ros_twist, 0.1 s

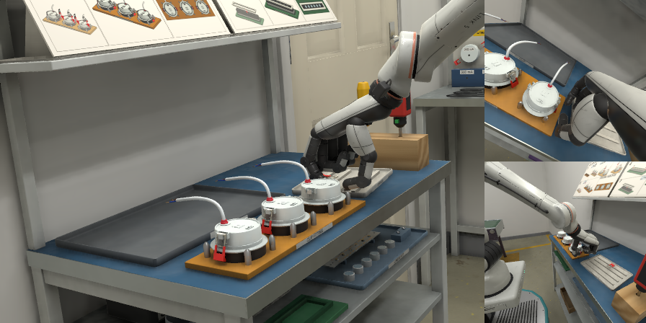R 557 -1 27, 4 11 -99, 98 20 6, 12, tips 25 43 155, 24 90 157, 9 62 104, -14 58 93, -30 56 84. Base. Camera -223 966 372, 72 -66 -22, -69 -72 -9

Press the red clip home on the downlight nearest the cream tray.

twist: {linear: {x: 0.002, y: 0.000, z: 0.041}, angular: {x: 0.00, y: 0.00, z: 0.00}}
gripper: {position: 0.012}
thumb: {thumb_x: 0.000, thumb_y: 0.000, thumb_z: 0.000}
index: {index_x: 0.001, index_y: -0.001, index_z: -0.009}
middle: {middle_x: 0.000, middle_y: 0.000, middle_z: 0.000}
ring: {ring_x: 0.000, ring_y: -0.011, ring_z: 0.012}
little: {little_x: 0.000, little_y: 0.000, little_z: 0.000}
cmd_vel: {linear: {x: 0.000, y: 0.000}, angular: {z: 0.00}}
